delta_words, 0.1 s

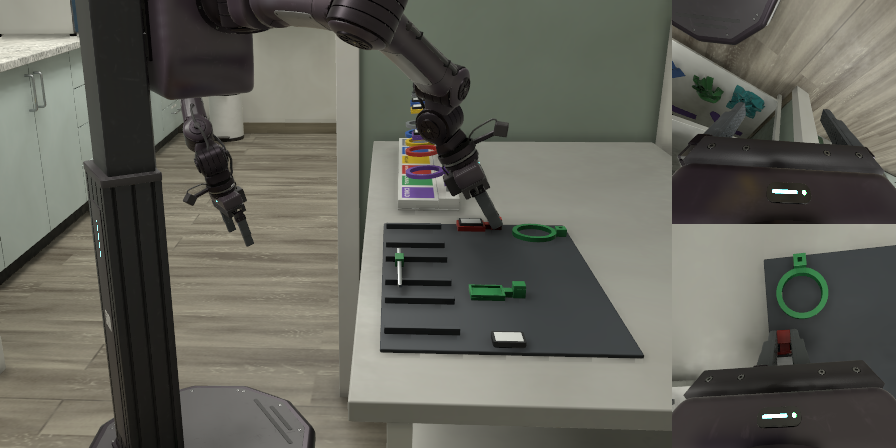R 282 460 1338, 50 87 -4, -7 0 -100, 17. L -250 667 1846, 26 96 14, -48 0 88, 110. Base. Camera 1305, 0 33 94, 100 1 0

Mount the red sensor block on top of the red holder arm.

R up 6 tipaway 0 close 17 L right 0 B500500500
